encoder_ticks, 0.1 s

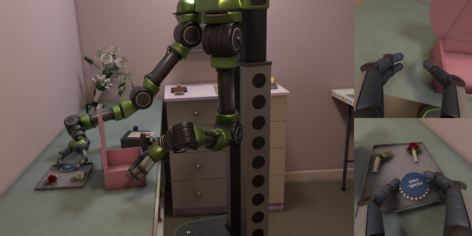R joints -1 36 44 62 -99 -3, 695 -3 23, 43 78 -46, 90 -42 13, 52, tips 0 -36 145, 12 28 146, -12 39 147. L joints 43 -11 124 65 -105 45, 466 335 97, 78 -8 -62, -10 -100 0, 40, tips 0 29 145, 12 -27 147, -12 -27 147. Torso joints 532. Base. Camera 591 1505 614, -23 -93 -27, -97 26 -5
2032,2458,2546,2751,927,2011,52,0,-36,145,12,28,146,-12,39,147,2537,1921,3455,2791,856,2556,40,0,29,145,12,-27,147,-12,-27,147,532,0,0,2048

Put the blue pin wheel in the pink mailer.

2032,2446,2595,2756,910,2042,38,0,-28,144,12,29,146,-12,27,146,2538,1921,3455,2792,855,2556,40,0,30,145,12,-28,147,-12,-28,147,532,0,0,2048
